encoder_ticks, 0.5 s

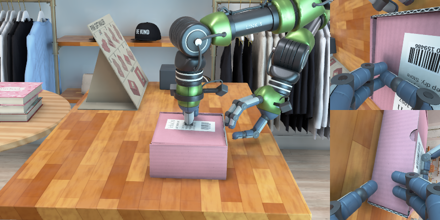R joints -81 1 66 -14 -50 40, 237 238 48, 57 65 -49, 33 37 87, 20, tips 0 -19 145, 12 18 147, -12 17 146. L joints 40 -13 92 8 -82 -114, 334 292 87, 23 -70 -67, -19 64 -74, 0, tips 0 2 143, 12 -5 146, -12 -5 147. Torso joints 815. Base. Camera -69 1387 422, 38 -89 -27, -92 -40 0
1121,2057,2799,1885,1477,2508,20,0,-19,145,12,18,147,-12,17,146,2506,1902,3100,2134,1116,747,0,0,2,143,12,-5,146,-12,-5,147,815,0,0,2048

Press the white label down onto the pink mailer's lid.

1122,2057,2800,1887,1475,2506,20,0,-19,145,12,18,147,-12,18,147,2567,1832,3137,2144,1122,689,0,0,5,143,12,-4,146,-12,-3,146,814,0,0,2048
